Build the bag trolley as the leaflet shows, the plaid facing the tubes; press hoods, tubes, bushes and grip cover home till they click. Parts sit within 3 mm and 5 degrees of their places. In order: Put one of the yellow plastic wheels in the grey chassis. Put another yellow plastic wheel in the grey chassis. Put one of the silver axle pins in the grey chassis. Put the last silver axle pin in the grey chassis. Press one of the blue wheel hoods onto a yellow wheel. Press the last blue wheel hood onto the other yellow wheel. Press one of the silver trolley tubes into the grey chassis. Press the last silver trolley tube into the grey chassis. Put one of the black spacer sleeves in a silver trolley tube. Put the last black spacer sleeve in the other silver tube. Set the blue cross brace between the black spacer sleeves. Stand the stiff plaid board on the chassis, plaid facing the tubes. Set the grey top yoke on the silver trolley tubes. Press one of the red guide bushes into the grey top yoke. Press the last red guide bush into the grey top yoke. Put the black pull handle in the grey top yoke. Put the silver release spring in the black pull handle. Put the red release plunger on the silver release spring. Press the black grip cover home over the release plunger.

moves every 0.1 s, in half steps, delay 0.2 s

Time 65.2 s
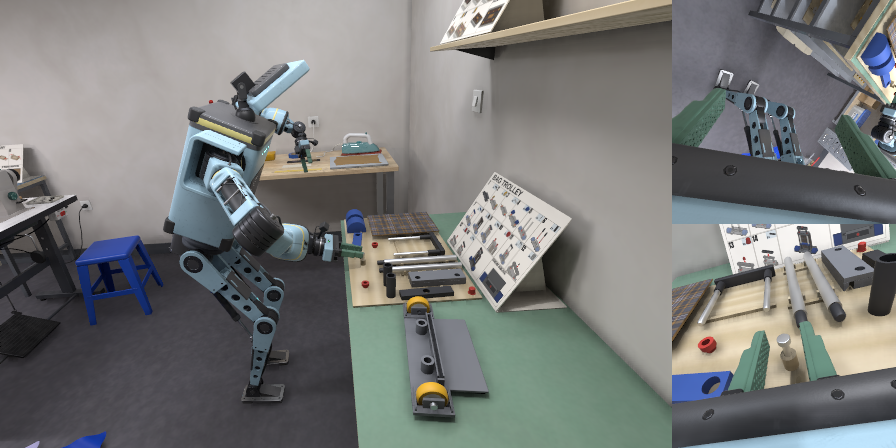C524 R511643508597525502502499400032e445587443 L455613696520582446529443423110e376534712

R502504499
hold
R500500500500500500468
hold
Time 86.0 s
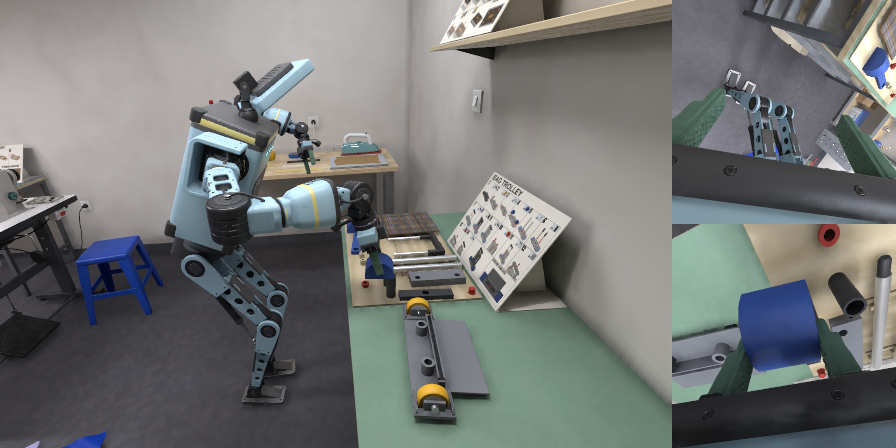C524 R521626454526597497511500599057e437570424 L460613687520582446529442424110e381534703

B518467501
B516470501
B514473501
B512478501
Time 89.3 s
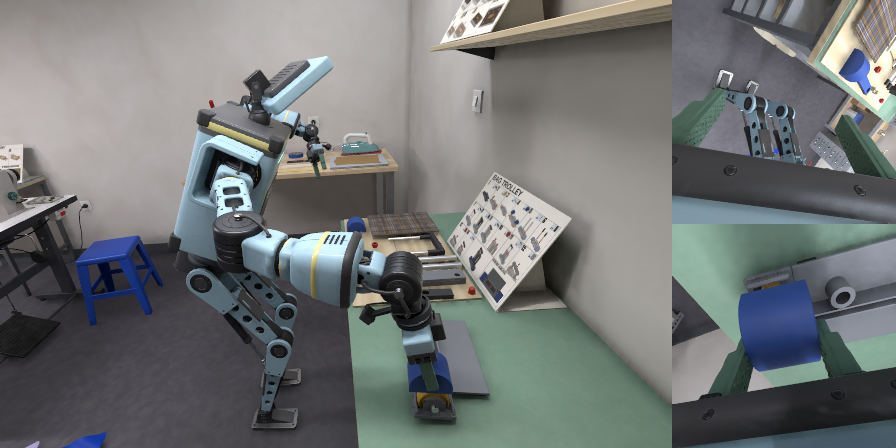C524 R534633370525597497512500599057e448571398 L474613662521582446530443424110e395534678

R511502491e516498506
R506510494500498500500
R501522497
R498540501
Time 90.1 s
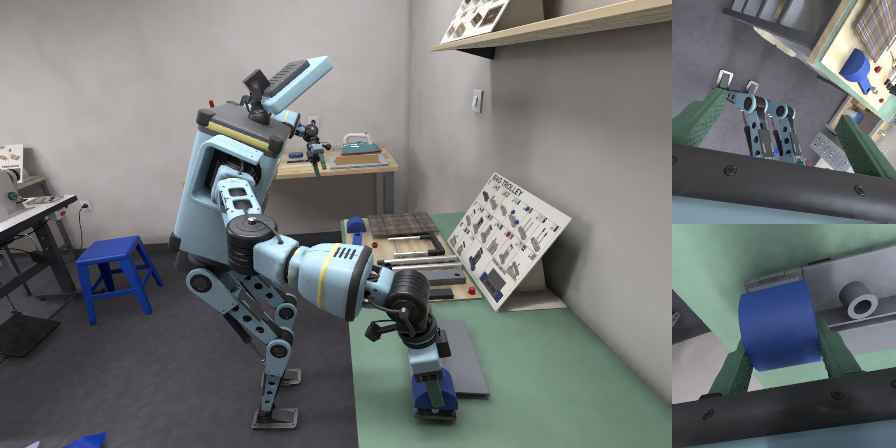C524 R536643368525597497510500600057e453574400 L474613662521582446530443424110e395534678

R500516500
R500512500
hold
hold
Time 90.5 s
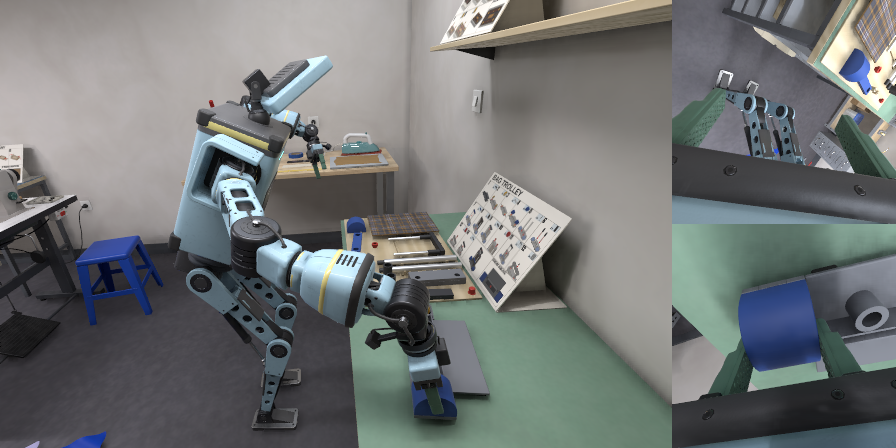C524 R536646368525597497510501600057e454576401 L474613662521582446530442424110e395533678

hold
hold
R500508500
R500502500
R500498500
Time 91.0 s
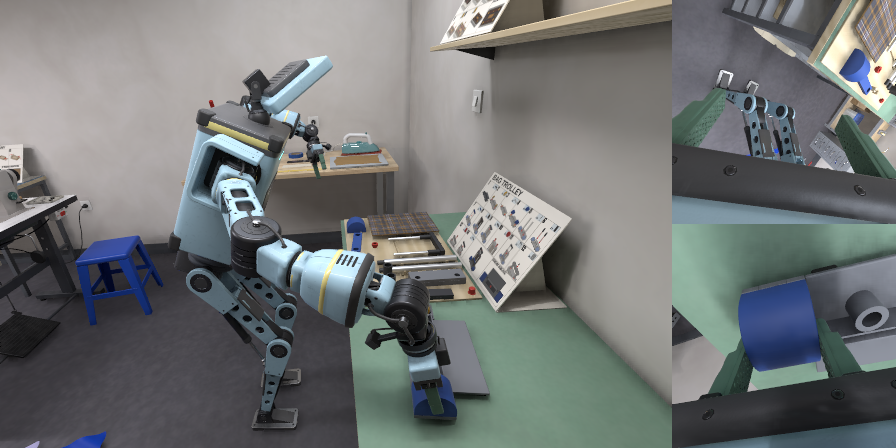C524 R536646368525597497510501600057e454576401 L474613662521582446530442424110e395534678

R500494500
hold
hold
hold
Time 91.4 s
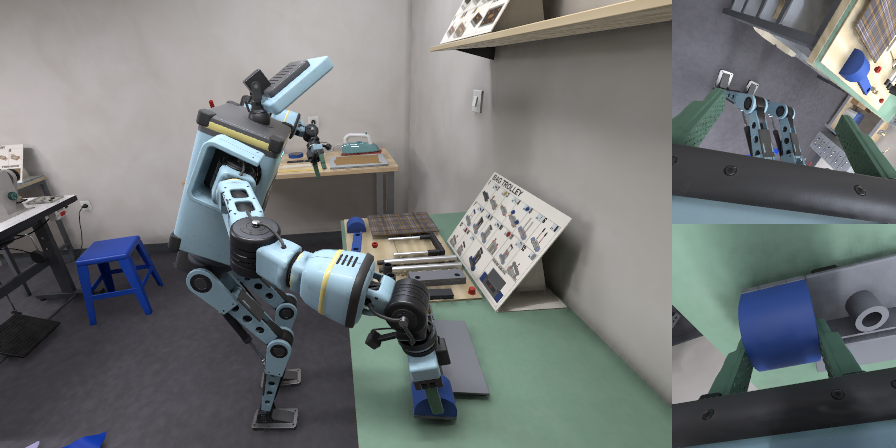C524 R536646368525597497510501600057e454575401 L474613662521582446530443424110e395534678

hold
hold
hold
hold
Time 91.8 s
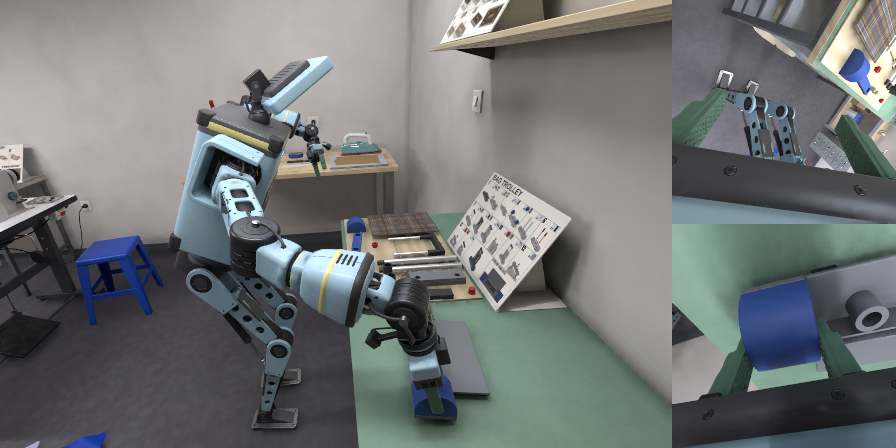C524 R536646368525597496510501600057e454575401 L474613662521582446530443424110e395534678

R499500503
R501504502502500499514
R500504500502500499511
hold
hold
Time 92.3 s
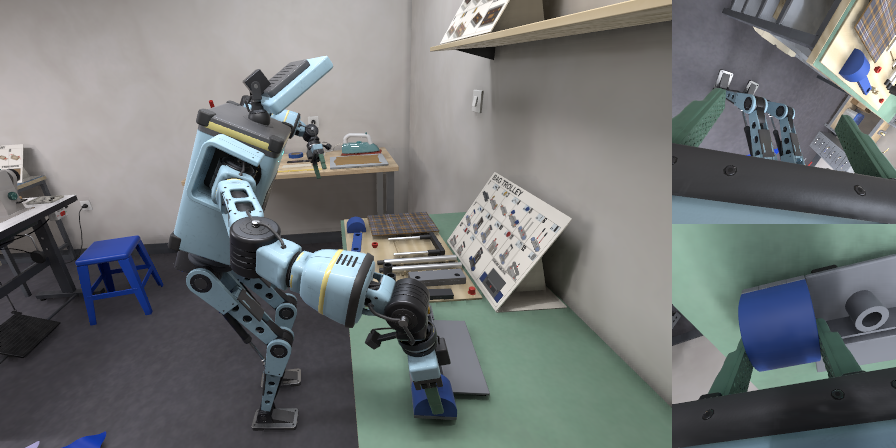C524 R536646368525597497510501600057e454576401 L474613662521582446530443424110e395533678

hold
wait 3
R499500503
hold
hold
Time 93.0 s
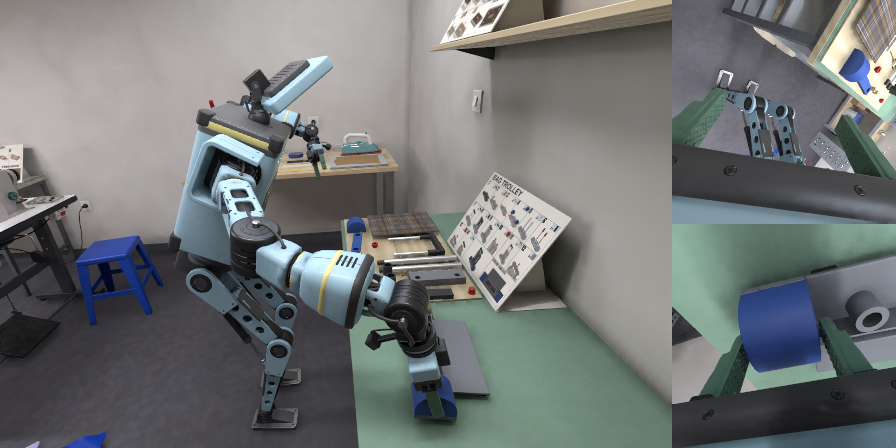C524 R536646368525597497510500600068e454576401 L474613662521582446530443424110e395534678

hold
R497488499
R493472500
R489456505
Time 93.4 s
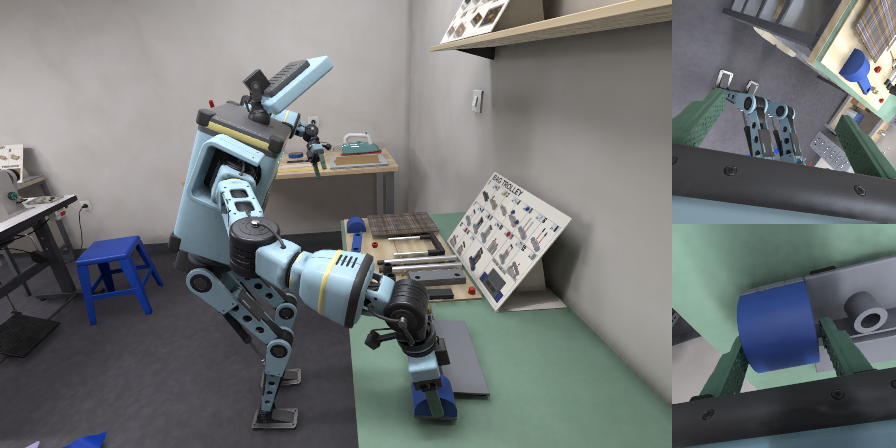C524 R535646369525597497510500600068e454576401 L474613662521582446530443424110e395534678

R484448512
R484458539
R488472567
R489482595500498500500
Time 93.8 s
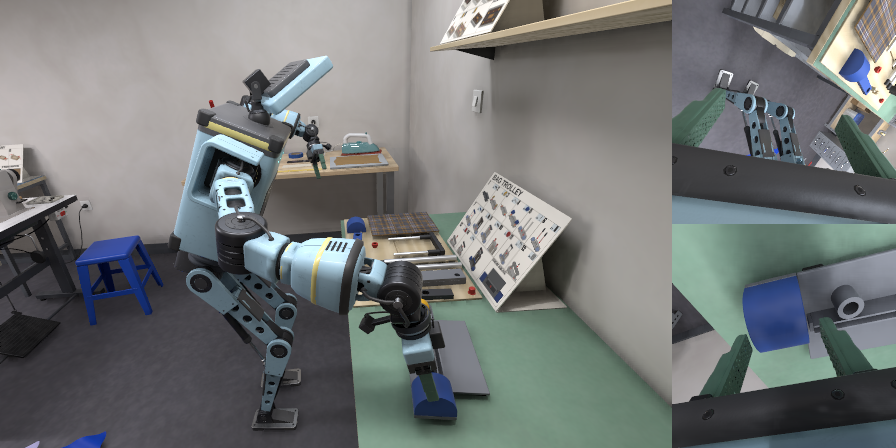C524 R533636371525597497510500599068e449572398 L474613662521582446530443424110e395534678

R487484610
R485484621
R485486621501498502500
R486488623
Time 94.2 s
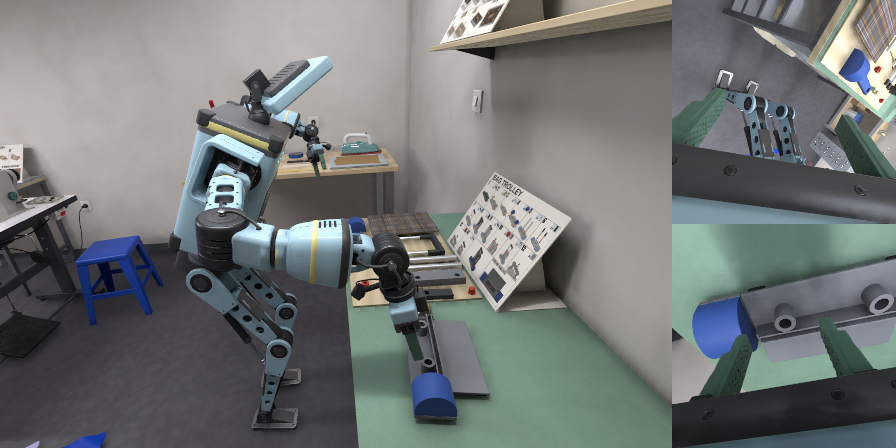C524 R530632392525597497509501600068e441568396 L474613662521582446530443424110e395534678

R486490623500498500500
R485490626502496499500
R487492625e530508507
R485494626e544512513
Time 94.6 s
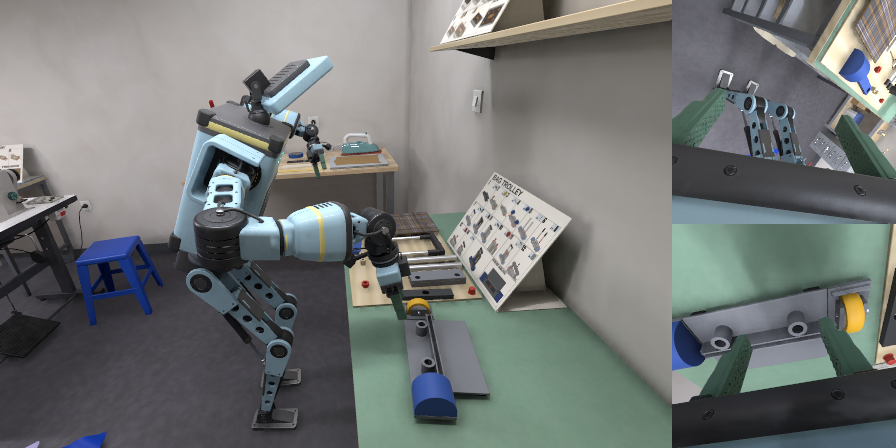C524 R527629419526597497508501600068e441567396 L474613662521582446530443424110e395534678

R486492623500498500500e551520517
R486496623e559526522
R486498623501498502500e571526530
R485498626
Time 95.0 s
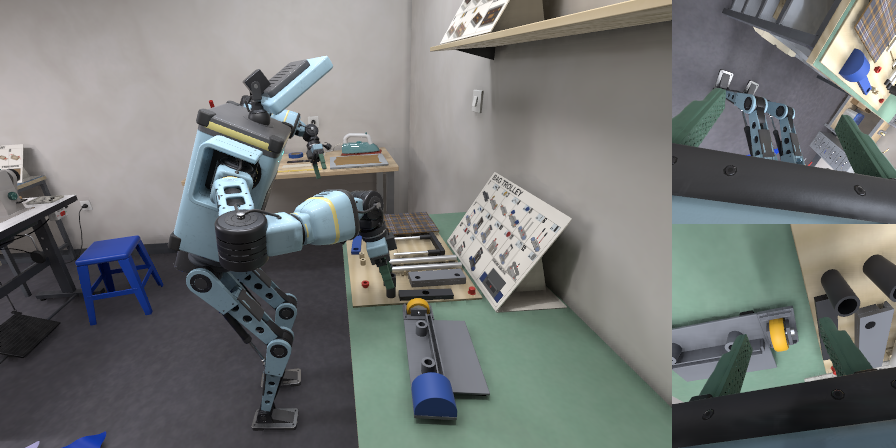C524 R524628447526597498506501600068e449570398 L474613662521582446530443424110e395533678

R485500626500498500500
R484502624
R485504621500498500500
R484504624e585528581
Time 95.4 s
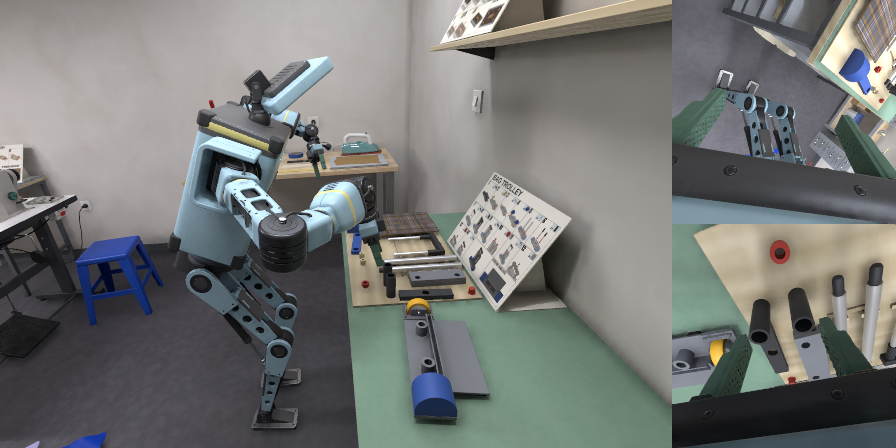C524 R521628474526597498505501600068e467577407 L474613662521582446530443424110e395534677

R484504627502498499500e583524594
R485506626500496500500e576524601
R484510624e567526609
R486508623e556522614
